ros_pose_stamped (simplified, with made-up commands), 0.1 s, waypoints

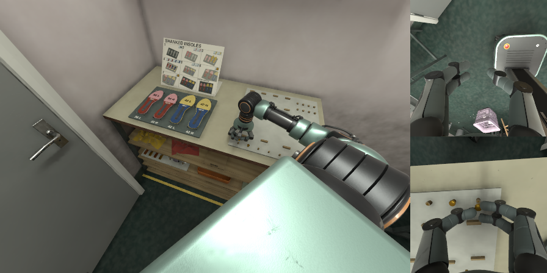R 393 -465 882, 0 0 -100, 83 55 0, 4, tips 0 -12 130, 12 11 131, -12 7 130. L 207 290 774, -3 13 -99, -11 -99 -12, 30, tips 0 24 145, 12 -23 147, -12 -23 147. Base. Head -36 52. Camera 112 -45 1512, 50 -36 -79, -59 -81 0
right_pose: {position: {x: 0.3933, y: -0.4653, z: 0.8816}, orientation: {x: 0.473, y: 0.881, z: 0.001, w: 0.001}}
right_gripper: {position: 0.0037}
right_thumb: {thumb_x: 0.0000, thumb_y: -0.0121, thumb_z: 0.1301}
right_index: {index_x: 0.0115, index_y: 0.0106, index_z: 0.1312}
right_middle: {middle_x: -0.0115, middle_y: 0.0068, middle_z: 0.1299}
left_pose: {position: {x: 0.2069, y: 0.2898, z: 0.7741}, orientation: {x: -0.996, y: 0.053, z: 0.017, w: 0.062}}
left_gripper: {position: 0.0299}
left_thumb: {thumb_x: 0.0000, thumb_y: 0.0242, thumb_z: 0.1454}
left_index: {index_x: 0.0115, index_y: -0.0229, index_z: 0.1467}
left_middle: {middle_x: -0.0115, middle_y: -0.0229, middle_z: 0.1467}
base: {forward: 0.0000, left: 0.0000, turn_left: 0.000}
head: {pan: -0.630, tilt: 0.908}

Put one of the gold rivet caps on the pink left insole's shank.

right_pose: {position: {x: 0.3933, y: -0.4655, z: 0.8829}, orientation: {x: 0.473, y: 0.881, z: 0.002, w: 0.001}}
right_gripper: {position: 0.0000}
right_thumb: {thumb_x: 0.0000, thumb_y: -0.0098, thumb_z: 0.1289}
right_index: {index_x: 0.0115, index_y: 0.0074, index_z: 0.1302}
right_middle: {middle_x: -0.0115, middle_y: 0.0067, middle_z: 0.1307}
left_pose: {position: {x: 0.2069, y: 0.2898, z: 0.7741}, orientation: {x: -0.997, y: 0.050, z: 0.017, w: 0.061}}
left_thumb: {thumb_x: 0.0000, thumb_y: 0.0237, thumb_z: 0.1449}
left_index: {index_x: 0.0115, index_y: -0.0233, index_z: 0.1462}
left_middle: {middle_x: -0.0115, middle_y: -0.0233, middle_z: 0.1462}
base: {forward: 0.0004, left: 0.0001, turn_left: 0.000}
